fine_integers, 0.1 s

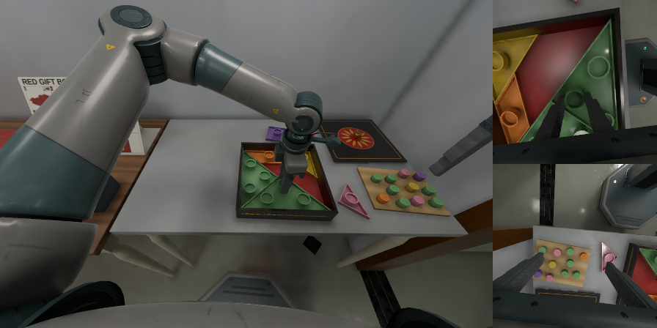R 392 -473 1010, 0 0 -100, 0 100 0, 128. L 446 -96 843, 0 0 -100, -100 -3 0, 40. Base. Camera 133 2 1291, 66 5 -75, 7 -100 0
39247,-47313,100964,9,-31392,-26,12800,44586,-9553,84323,-22577,21835,15,4007,0,0,0

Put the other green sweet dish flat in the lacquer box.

39209,-47285,100993,9,-31394,-17,12800,44475,-9452,82854,-22589,21865,47,2507,4,9,4
